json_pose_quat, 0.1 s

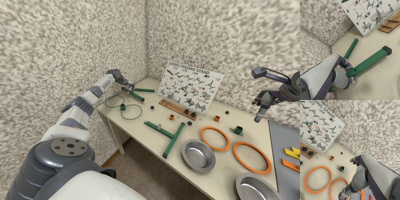R 614 -118 1117, 0 0 -100, 100 0 0, 96, tips 15 -12 123, 21 106 124, 4 106 125, -13 107 122, -28 104 102. L 602 611 909, 0 0 -100, -100 8 0, 14, tips 15 -32 124, 23 -61 125, 6 -61 125, -10 -43 56, -22 -41 51. Base. Head 36 39. Camera 120 51 1413, 62 46 -63, 59 -80 0
{"right": {"position": [0.614, -0.118, 1.117], "rotation": [0.000, -0.707, -0.707, 0.000], "gripper": 0.096, "thumb": [0.015, -0.012, 0.123], "index": [0.021, 0.106, 0.124], "middle": [0.004, 0.106, 0.125], "ring": [-0.013, 0.107, 0.122], "little": [-0.028, 0.104, 0.102]}, "left": {"position": [0.602, 0.611, 0.909], "rotation": [0.000, 0.680, -0.733, 0.002], "gripper": 0.014, "thumb": [0.015, -0.032, 0.124], "index": [0.023, -0.061, 0.125], "middle": [0.006, -0.061, 0.125], "ring": [-0.010, -0.043, 0.056], "little": [-0.022, -0.041, 0.051]}, "base": [0.000, 0.000, 0.000], "head": [0.635, 0.683]}

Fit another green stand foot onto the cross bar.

{"right": {"position": [0.614, -0.118, 1.118]}, "left": {"position": [0.597, 0.603, 0.918], "rotation": [0.000, 0.727, -0.687, 0.004], "gripper": 0.000, "thumb": [0.018, -0.056, 0.115], "index": [0.022, -0.050, 0.121], "middle": [0.006, -0.048, 0.119], "ring": [-0.011, -0.043, 0.055], "little": [-0.021, -0.041, 0.051]}, "head": [0.634, 0.685]}
